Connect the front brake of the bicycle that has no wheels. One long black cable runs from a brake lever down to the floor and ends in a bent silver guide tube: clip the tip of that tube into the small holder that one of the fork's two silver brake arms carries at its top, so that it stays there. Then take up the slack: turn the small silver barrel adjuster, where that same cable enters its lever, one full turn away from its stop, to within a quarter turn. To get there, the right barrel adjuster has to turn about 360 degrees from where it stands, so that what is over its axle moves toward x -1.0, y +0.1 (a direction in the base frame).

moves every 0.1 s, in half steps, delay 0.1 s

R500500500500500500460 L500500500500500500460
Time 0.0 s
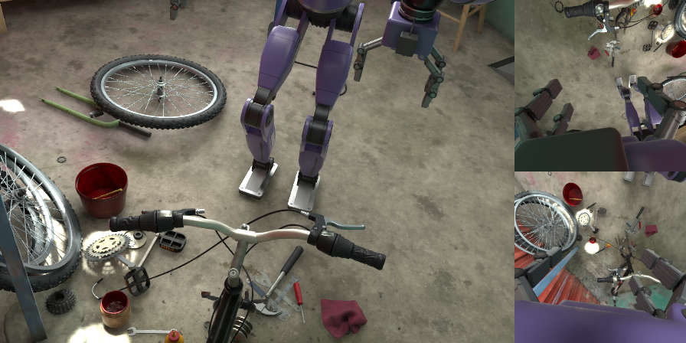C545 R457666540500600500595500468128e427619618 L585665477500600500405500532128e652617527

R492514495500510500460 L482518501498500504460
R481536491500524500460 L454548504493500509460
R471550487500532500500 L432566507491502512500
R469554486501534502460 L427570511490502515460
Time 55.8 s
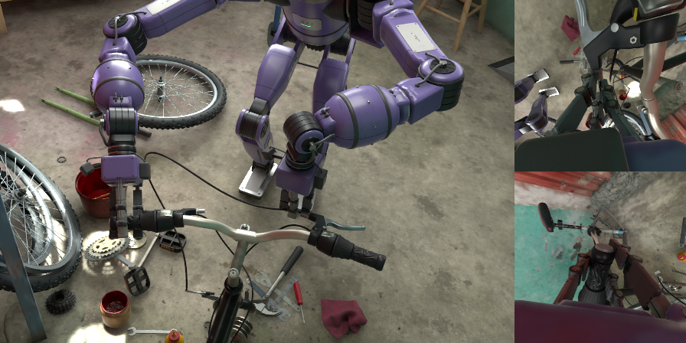C545 R451756450511559420505580560029e434715583 L547750467505600499460501408003e619677501

L498504497467510515500
L498504497467508515500
L497504495467508515500
L497504495465508516500e541500515
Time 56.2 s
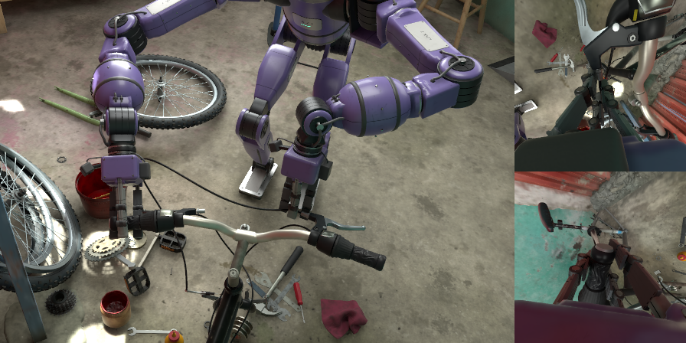C545 R451756450511559420505580560029e434715583 L547750467494596474459474412003e630677504

L497504495465508516500
L499504494464506514500
L496506493464504514500
L496506493467504515500
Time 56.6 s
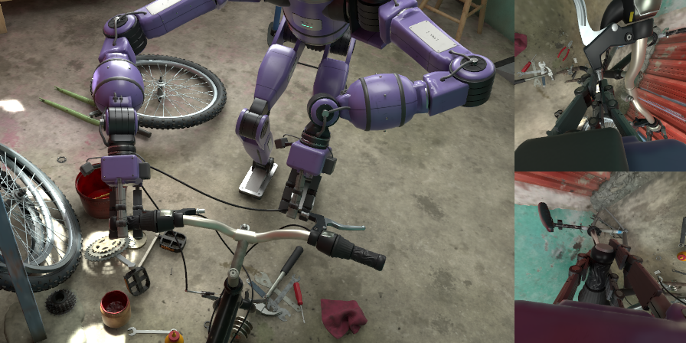C545 R451756450511559420505580560029e434715583 L547750467482585451462448424003e639678507

L496506493467504515500e527544514
L496506493465504516500e529568518
L495506491465504516500e533590525
L495504491465504516500e531606533
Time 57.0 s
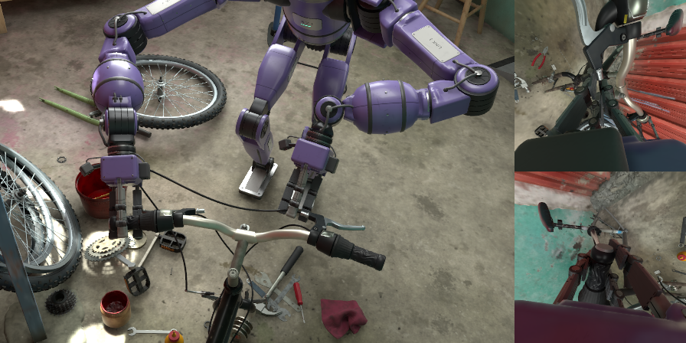C545 R450756450511559420505580560029e434715583 L547750467473570435467429438003e646686511

L495504491465502516500e525608539
L494504490464500517500e520606542
L494504490464500517500e516606546
L494502490464500517500e510606552
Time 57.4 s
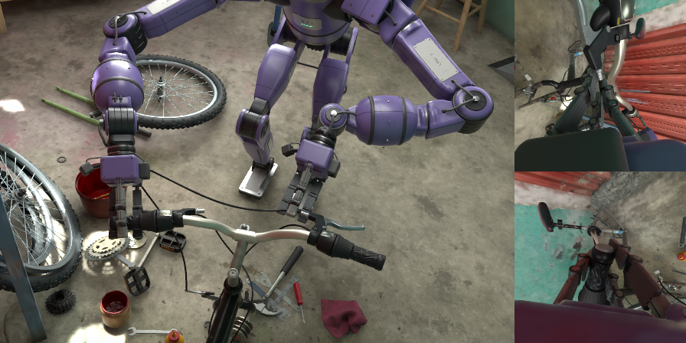C545 R450756450511559420505580560029e434714583 L547750467464549421475413458004e653707519

L493502488465500516500e503608561
L493500488465498519500e498614571
L493500488465498519500e489622583
L492498486464498517500e475630599
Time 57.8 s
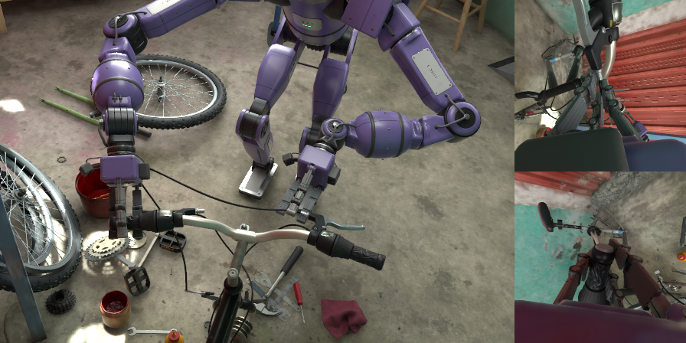C545 R450756450511559420505580560029e434715583 L547750467456519412488402485004e656728533

L492496486464496517500e455638620
L492496486465496516500e427642641
L493494488473494514500e413620628
R506500499 L496496489480494509500e411588601
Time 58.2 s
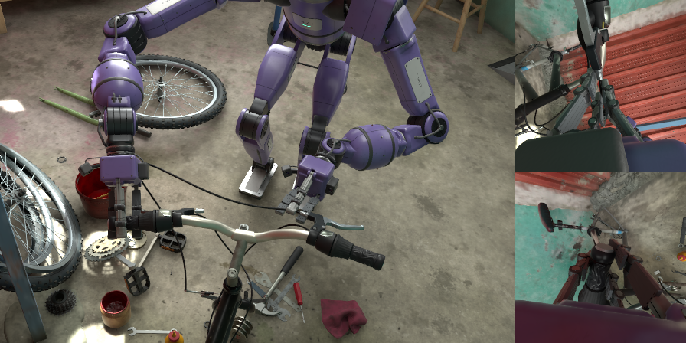C545 R450756450511559420505580560029e434714583 L546750467453492412500400509005e651755559

L494488485482494508500e396576594
L493478483480492509500e356576606
L496488486483490507500e319566619
L503480477484490505500e287542603
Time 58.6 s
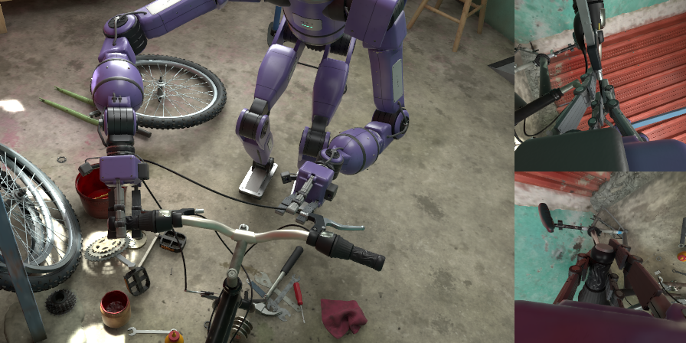C545 R450755449511559420506580560029e434714583 L546750466453479414506402520005e632771582

L508472470485488502500e262512576
L505482481486488504500e245480560
L491506508490490503500e269456553
L485512514490490503500e355462530
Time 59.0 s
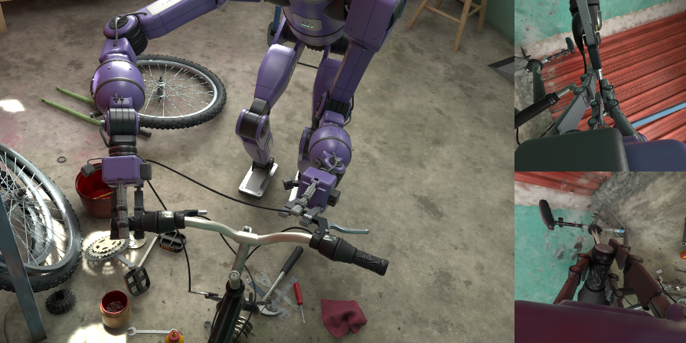C545 R452756450512559420506580560029e434715583 L548749464454472416509404527005e590775598

R495498499 L485502502490492506500e435480504
L492496491490494506500e471490490
L493496488482494508500e472492480
L493496488473494514500e467490468
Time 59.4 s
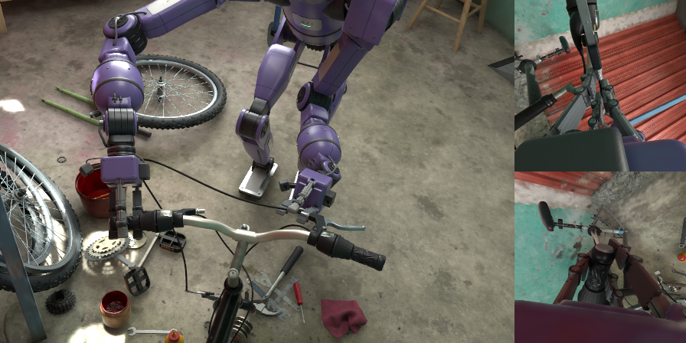C545 R451756450512559420505580560029e434715583 L547751467455465418512407534005e574771602

L493496488468494517500e470492457
L493494488466494518500e478494448
L493494488467494519500e489496442
L494494490467494519500e495496436
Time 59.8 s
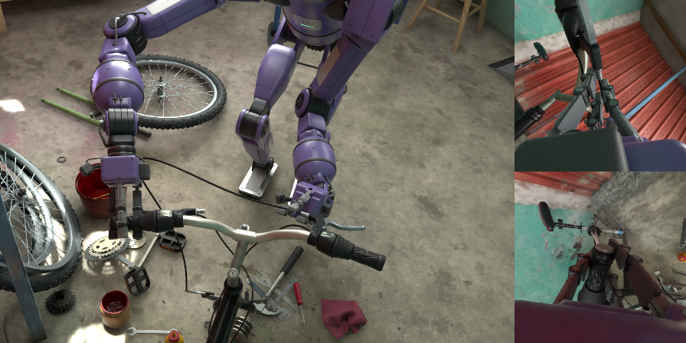C545 R450756450511559420505580560029e434715583 L547751467460441430523420555005e573771594

L494494490469496518500e493492430
L494492490469496518500
L494492490470494516500
L494492490473494514500
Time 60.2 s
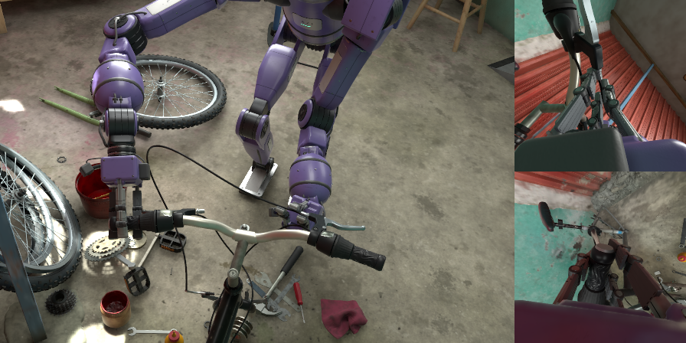C545 R450756450511559420505580560029e434715583 L547751467468421448534439572006e574770580

L495492491479494512500
L495492491485494509522
hold
L497492490498492504500
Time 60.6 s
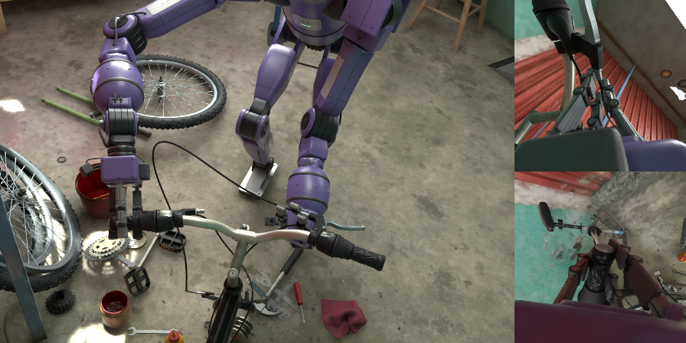C545 R450756450511559420505580560029e434715583 L547750467473413459538452579006e575768567

hold
hold
hold
hold
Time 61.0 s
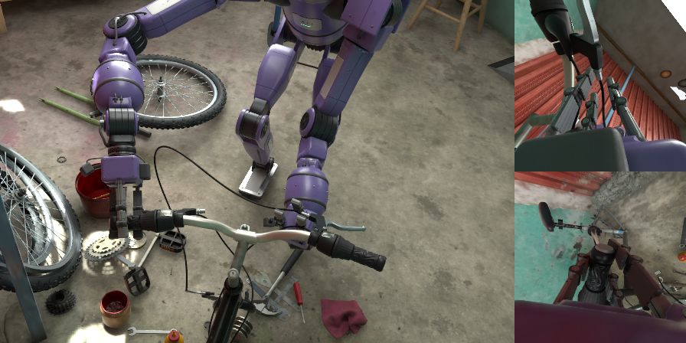C545 R451756450511559420505580560029e434715583 L547750466476412459536453580026e574767565

hold
hold
L497496499
hold
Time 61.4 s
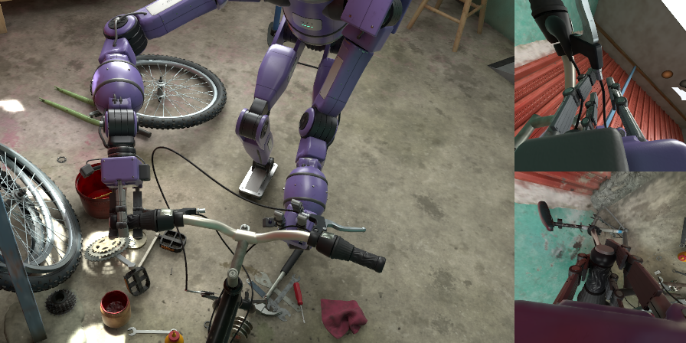C545 R451756450512559420505580560025e434715583 L546750465476412459536453581026e573767565

hold
L497496499503502498500
L497496499509502495500
L496496500514500492500
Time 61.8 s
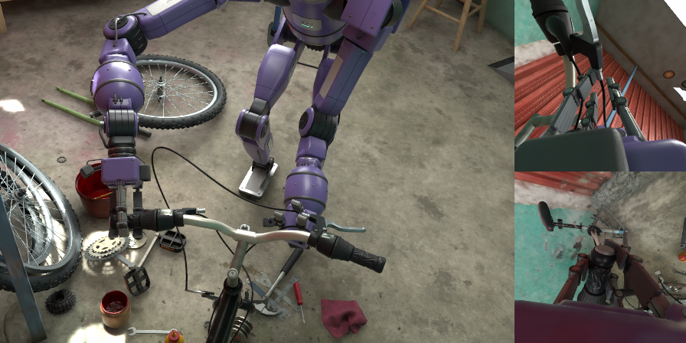C545 R451756449512559420505580560024e434715583 L546750465475413457535451580026e573767566

L496498500520500491500
L497500502525500487500
L498500501530500484500e495512575
L501502502533500485500
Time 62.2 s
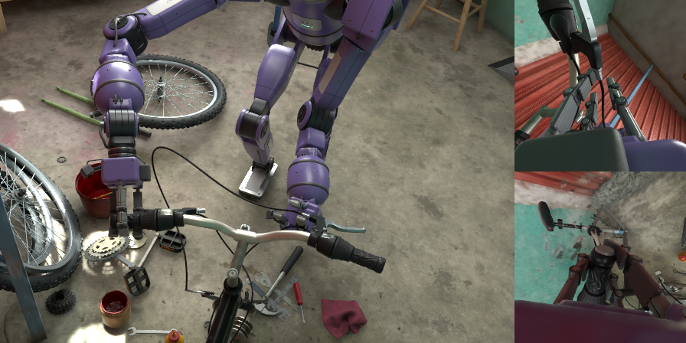C545 R451756449512559420505580560023e434715583 L546750465468424444530436571026e573770578

L501502502533498485500e516510570
L501502502533498485500e537514562
L501502502533498485500
L501502502533498485500
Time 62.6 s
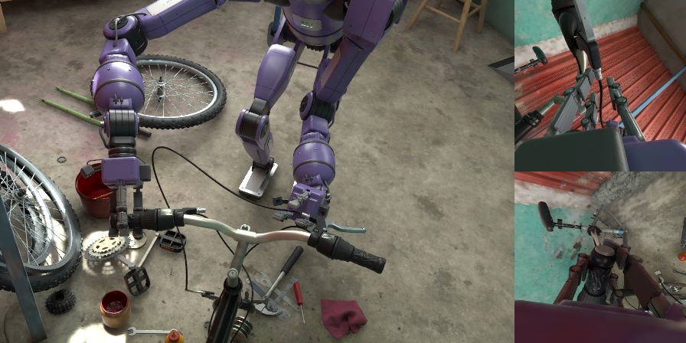C545 R451756449511559420505580560023e434715583 L546750465462445426520417552027e576772593

L501502502532498483500
L503502501532498483500
L503498498531498486500
L502496499528498488500
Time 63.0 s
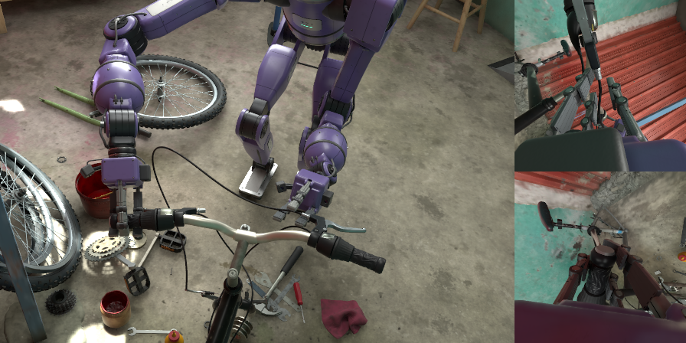C545 R451757449511559420505580560022e434715583 L546750465458469415509405530027e591776599

L504500502525498487500e680482412
L502504503527500486500
L502506503531500486500
L502506503535500484500
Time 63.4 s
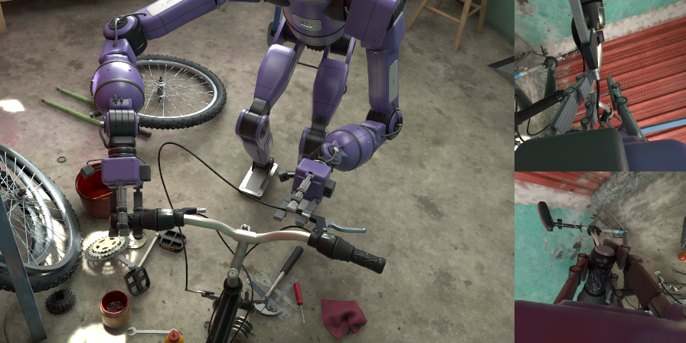C545 R451757449512559420505580560022e434715583 L546750465457491410499401510027e627773583

L501504502535500481500
L501502502535500481500
L500500504535500484500e525454420
L500498504535500484500
